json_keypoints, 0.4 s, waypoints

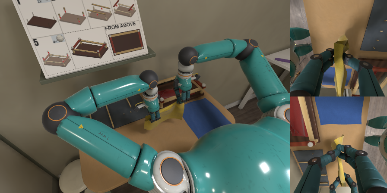R 386 -5 207, 0 0 -100, -100 -5 0, 0, tips 0 -4 143, 12 2 144, -12 5 145. L 367 147 162, 1 -8 -100, 100 6 0, 0, tips 0 10 143, 12 -2 145, -12 -2 145. Base. Camera -29 322 719, 68 -24 -69, -36 -93 -3
{"right": {"points": [385.8, -4.5, 327.1, 396.3, -4.6, 207.1, 376.3, -5.6, 207.0], "thumb": [0.0, -3.6, 142.6], "index": [11.5, 2.4, 144.4], "middle": [-11.5, 4.5, 144.9]}, "left": {"points": [366.3, 156.5, 281.7, 376.9, 147.7, 162.1, 357.0, 146.5, 162.0], "thumb": [0.0, 10.4, 143.5], "index": [11.5, -2.3, 145.1], "middle": [-11.5, -2.2, 144.9]}, "base": [0.0, 0.0, 0.000]}

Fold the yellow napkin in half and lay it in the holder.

{"right": {"points": [397.5, -31.1, 332.1, 407.7, -30.5, 212.1, 387.7, -31.5, 212.1], "thumb": [0.0, 0.9, 139.6], "index": [11.5, -2.1, 142.1], "middle": [-11.5, -2.3, 141.8]}, "left": {"points": [377.4, 131.6, 286.6, 388.4, 121.8, 167.1, 368.4, 120.6, 167.0], "thumb": [0.0, 3.3, 139.7], "index": [11.5, 3.8, 142.4], "middle": [-11.5, 3.5, 142.0]}, "base": [0.2, 0.1, 0.000]}
